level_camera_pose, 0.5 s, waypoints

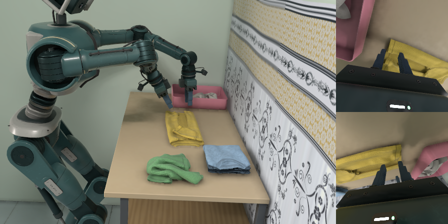R 42 578 1576, 50 86 14, -12 -10 99, 34. L 134 575 1614, 8 100 0, 23 -2 -97, 36. Base. Camera 646, 2 37 93, 100 -6 0
R511644644550586514488490599034 L533644653508600500523498403036 B500500500

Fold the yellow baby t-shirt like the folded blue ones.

R513647650550584519464500593034 L534647651508600500505500400036
